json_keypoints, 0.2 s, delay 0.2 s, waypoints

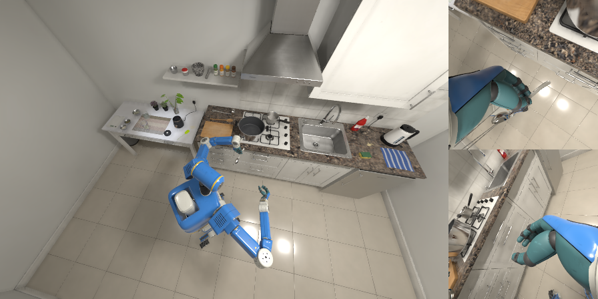R 498 -158 250, 17 95 -28, 81 -29 -51, 26, tips 15 26 125, 24 67 126, 6 68 125. L 540 220 274, 35 -57 -74, 33 -66 67, 0, tips 16 -40 124, 24 -53 125, 9 -52 125. Base. Camera 15 -356 1569, 27 46 -85, 85 -53 -2
{"right": {"points": [478.0, -271.1, 283.6, 479.1, -150.9, 261.6, 516.7, -164.5, 238.2], "thumb": [15.4, 26.0, 124.7], "index": [23.5, 67.1, 125.7], "middle": [6.3, 67.6, 125.3]}, "left": {"points": [497.6, 289.3, 362.2, 543.4, 213.8, 280.3, 536.8, 227.0, 266.9], "thumb": [15.7, -40.4, 124.3], "index": [23.8, -53.3, 125.0], "middle": [9.0, -52.2, 125.5]}, "base": [0.0, 0.0, 0.000]}

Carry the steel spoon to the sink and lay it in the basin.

{"right": {"points": [477.0, -268.3, 284.3, 478.2, -148.1, 262.5, 516.0, -161.7, 239.0], "thumb": [15.6, 25.9, 124.9], "index": [23.5, 67.3, 125.8], "middle": [6.3, 67.8, 125.4]}, "left": {"points": [496.7, 292.3, 362.0, 542.5, 216.6, 280.3, 535.9, 229.8, 266.8], "thumb": [15.9, -59.4, 116.4], "index": [22.6, -46.3, 122.1], "middle": [5.4, -40.2, 118.5]}, "base": [5.5, -5.4, -0.002]}
